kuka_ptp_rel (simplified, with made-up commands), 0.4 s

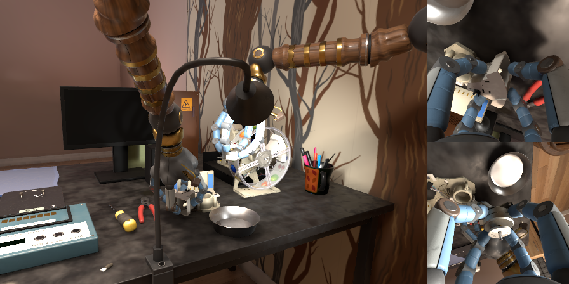R joints 29 48 -75 67 69 -77 -88, 730 -54 204, -10 40 -91, -45 80 40, 46, tips 0 -36 177, 36 1 179, -1 29 175, -33 1 177. L joints 16 60 -119 46 88 -26 -1, 809 67 44, 30 -27 -92, -72 56 -40, 58, tips 0 38 177, 40 1 177, 0 -40 178, -36 0 177. Torso joints 621. Camera 35 405 383, 85 -49 -19, -49 -87 3

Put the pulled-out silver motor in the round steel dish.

R: PTP_REL {A1 0.73, A2 -0.65, A3 -0.95, A4 1.55, A5 -1.38, A6 0.14, A7 0.09}
R: GRIP(30.9)
R: SET_index({index_x 0.0, index_y -1.1, index_z -0.9})
R: SET_middle({middle_x 0.0, middle_y 2.0, middle_z 1.2})
R: SET_ring({ring_x 0.0, ring_y -1.1, ring_z 0.1})
L: PTP_REL {A1 -0.64, A2 -0.01, A3 -0.22, A4 -0.56, A5 -0.42, A6 -0.16, A7 0.63}
L: GRIP(59.0)
L: SET_thumb({thumb_x -1.0, thumb_y 29.0, thumb_z 15.0})
L: SET_index({index_x 48.6, index_y 4.2, index_z 30.7})
L: SET_middle({middle_x -5.2, middle_y -48.3, middle_z 30.0})
L: SET_ring({ring_x -38.0, ring_y 4.0, ring_z 21.0})
